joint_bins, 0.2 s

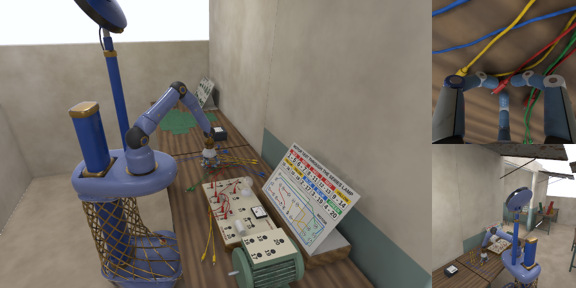R joints -58 55 -19 105 38 27 81, 388 302 4, -1 1 -100, 36 -93 -1, 26, tips 0 -19 129, 19 11 133, -19 11 133. Torso joints 584. Base. Camera 472 -1036 909, -3 88 -48, 100 3 1

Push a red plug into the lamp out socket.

127 129 128 127 128 128 129 50 128 128 129 128 128 128 128 128 128 128 128 128 128
